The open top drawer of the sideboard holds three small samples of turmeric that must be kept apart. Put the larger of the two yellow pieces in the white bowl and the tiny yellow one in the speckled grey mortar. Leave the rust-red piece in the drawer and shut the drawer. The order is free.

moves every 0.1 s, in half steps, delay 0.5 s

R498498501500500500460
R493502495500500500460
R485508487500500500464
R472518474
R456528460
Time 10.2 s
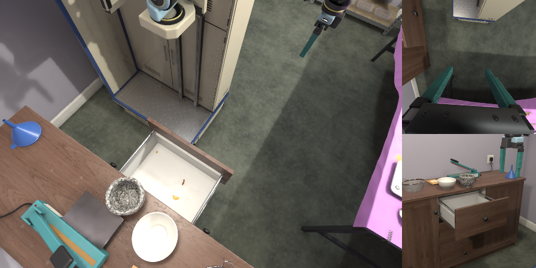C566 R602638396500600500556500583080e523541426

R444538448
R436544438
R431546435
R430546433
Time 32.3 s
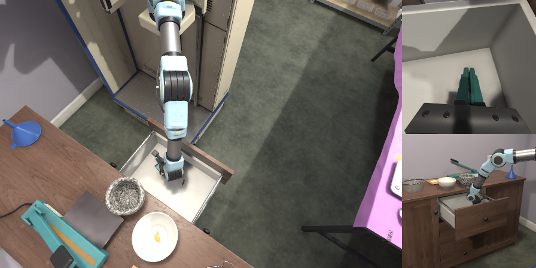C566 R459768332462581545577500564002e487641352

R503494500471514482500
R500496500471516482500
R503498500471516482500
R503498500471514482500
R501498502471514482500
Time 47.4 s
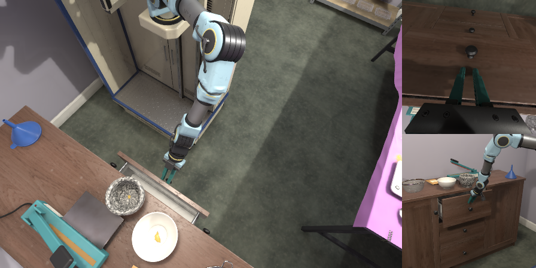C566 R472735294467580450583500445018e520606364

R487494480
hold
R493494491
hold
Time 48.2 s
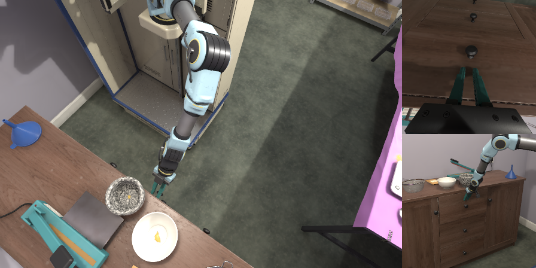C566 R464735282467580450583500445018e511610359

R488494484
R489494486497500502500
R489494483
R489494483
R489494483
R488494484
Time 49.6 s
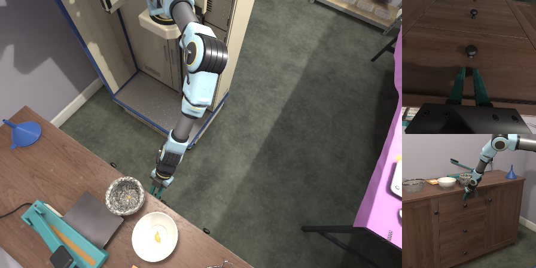C566 R462735279466580450583501445018e510612358

R523476536498500501540
R532470551500500500540
R538464559500500500540
R541462562
R537466557
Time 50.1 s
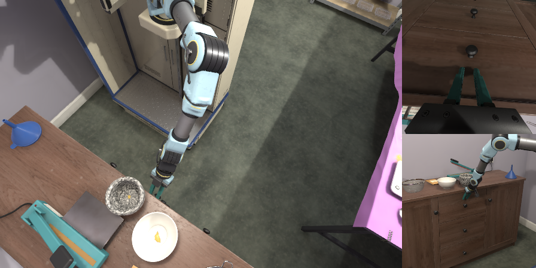C566 R462734280466579449583500445027e510611358

R529472546
R519482531
R512488519
R505494509
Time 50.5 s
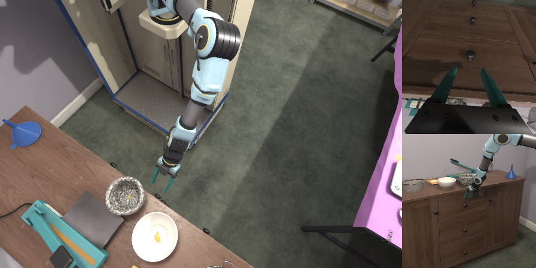C566 R469728290466579449584500445063e516602363

hold
hold
hold
hold
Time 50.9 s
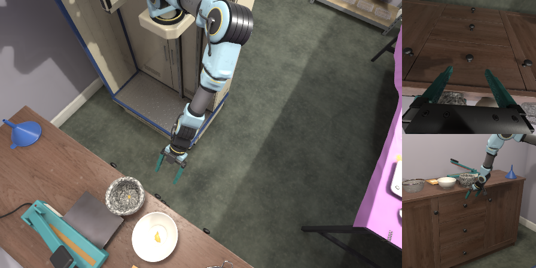C566 R475723299466579449584500445080e523595369

hold
hold
hold
hold
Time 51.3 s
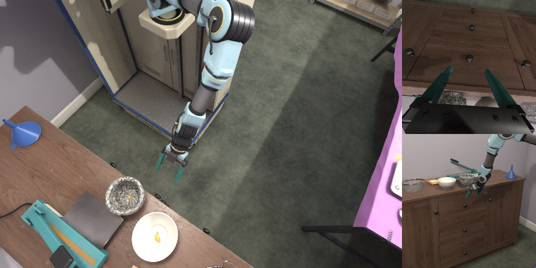C566 R475722300466579449584500445080e524594369

hold
hold
hold
hold
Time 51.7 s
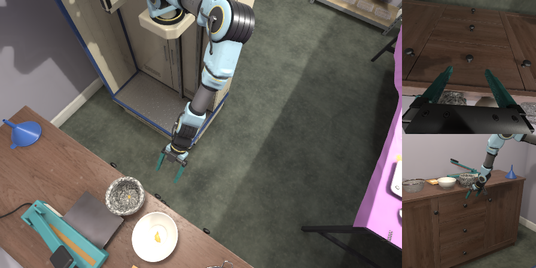C566 R475722300466579449584500445080e524594369

done
